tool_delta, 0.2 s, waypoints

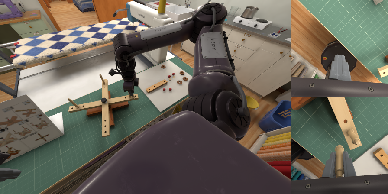R -81 464 367, 1 100 1, 9 -1 100, 13. L -419 394 -18, 0 100 0, 27 0 96, 0. Base. Head -44 54. Camera 657, 0 81 59, 100 0 0

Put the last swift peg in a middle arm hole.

R572413499502500501487 B500500500 E502500
